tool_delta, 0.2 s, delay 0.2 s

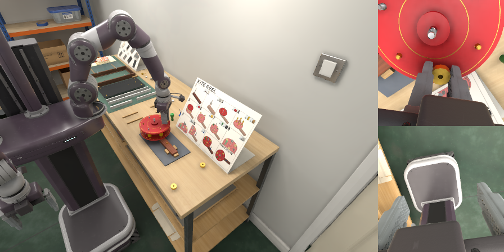R -494 656 334, 0 100 0, -80 0 -60, 94. L -119 655 844, 0 100 0, 19 0 98, 23. Base. Camera 755, 0 64 77, 100 0 0

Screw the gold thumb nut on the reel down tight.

R500500500 L500499500500500583477 B500500500
